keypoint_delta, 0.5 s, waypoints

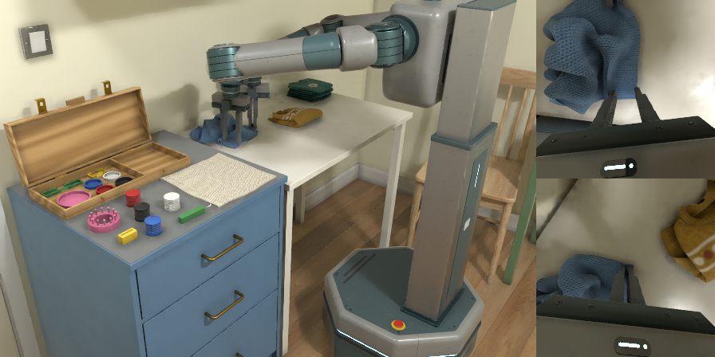R -52 772 1942, 0 100 0, 100 0 -3, 7. L -123 760 1774, 0 100 -1, 93 0 -38, 42. Base. Camera 1548, 0 46 89, 100 -1 0

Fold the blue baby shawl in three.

R500503500496500500505500500 L496515501499499500499499500 B500500500
